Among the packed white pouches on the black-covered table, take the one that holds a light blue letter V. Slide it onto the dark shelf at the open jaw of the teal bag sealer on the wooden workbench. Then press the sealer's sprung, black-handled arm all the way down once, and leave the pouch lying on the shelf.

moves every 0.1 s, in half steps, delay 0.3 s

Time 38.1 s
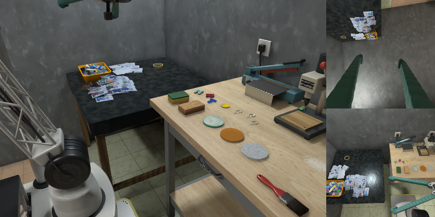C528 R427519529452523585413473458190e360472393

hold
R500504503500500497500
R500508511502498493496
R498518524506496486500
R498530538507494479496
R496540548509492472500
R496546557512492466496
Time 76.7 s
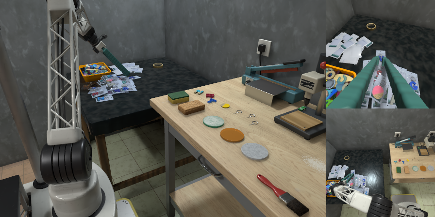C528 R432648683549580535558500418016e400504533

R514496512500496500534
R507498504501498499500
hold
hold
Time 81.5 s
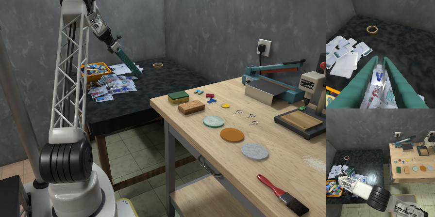C528 R449653696545581537563500423024e410511542

hold
hold
R501498499
hold
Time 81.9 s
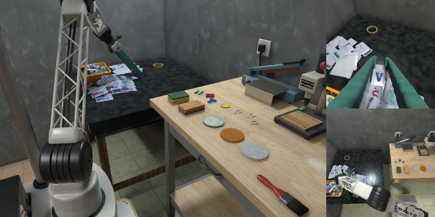C528 R449653696545581537563500423049e411511542

R499498499
R490496493501500499500
R481492483503500497500
R468490473503500497500
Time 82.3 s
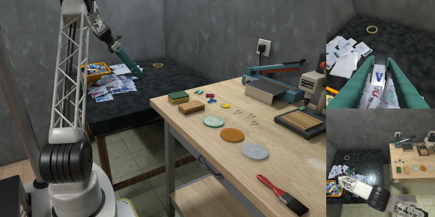C528 R450653696545581537563500423066e411511542

R460494467501502496500
R458500465
R461506468
R474512475500500500500
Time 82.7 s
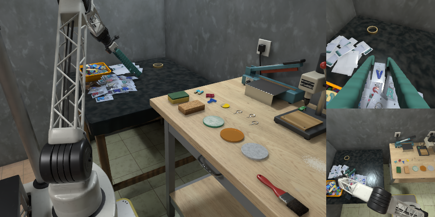C528 R446652693546580539564501423066e408508539

R485520487
R494522494
R497518500
R500512500
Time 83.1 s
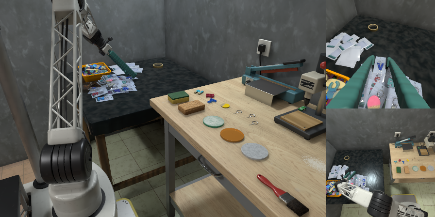C528 R438653687548579539563500422066e403506535

R500508500
hold
hold
hold
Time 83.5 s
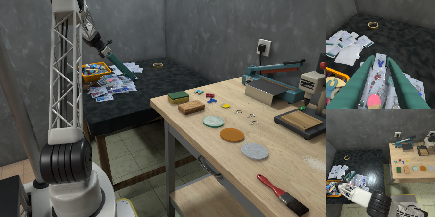C528 R437657686548579539563500422066e403507536

R501504499499500499488
hold
hold
hold
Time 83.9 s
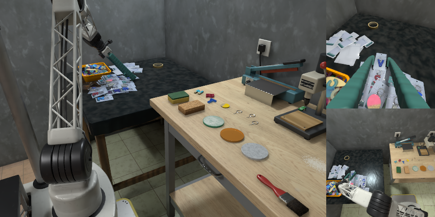C528 R437657686547579539563501422066e403506536

R500504497
hold
hold
hold
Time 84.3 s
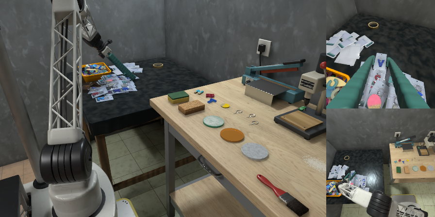C528 R437657686547579539563501422060e403507536

hold
R501504499499500499496
hold
hold
hold
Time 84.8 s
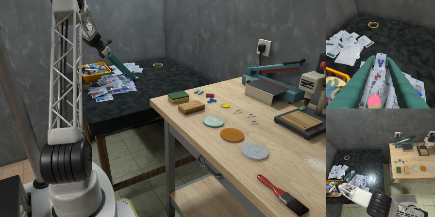C528 R437657686547579539563501422056e403506536

R501506499
hold
hold
R501498499
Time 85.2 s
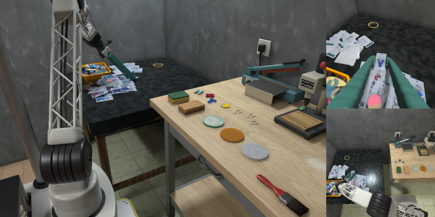C528 R437657686548579539563501422056e403507536

R501486499
R503468500
R503454503
R503444503
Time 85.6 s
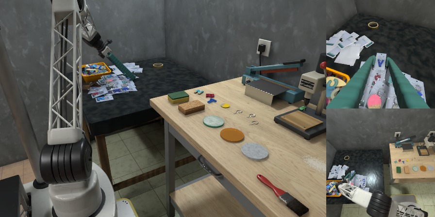C528 R437657686548579539563501422054e403506536

R503462500
R501484499
R500498500
hold
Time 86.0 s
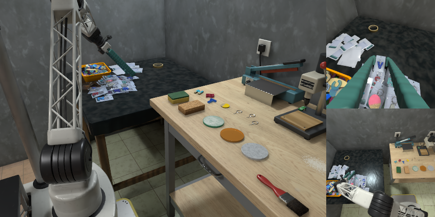C528 R437648687548579539563500422053e403504533

R504500501500500500496
R513504507500502500500
R527506519499504501480
R549512536499506501500
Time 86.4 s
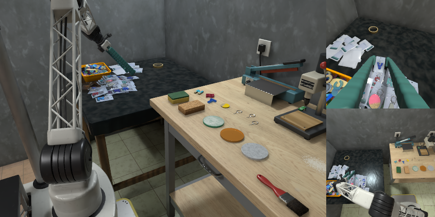C528 R438646687548579539563500422053e403503533

R563518545499508501481
R557530545500508500500
R543534533501506499500
R521536516503502500500
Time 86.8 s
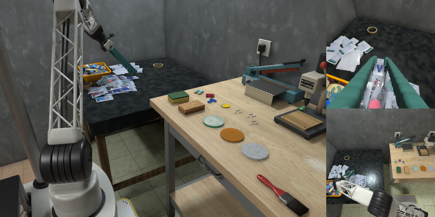C528 R443648691548579537561500421034e406507537

R504530501
R493514493
R487506490
R485498490
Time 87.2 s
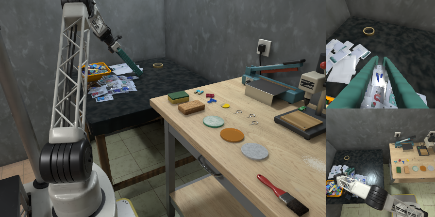C528 R452655698549580534557499418024e410515546

R485500490
R485500490
R486502488
R489502491
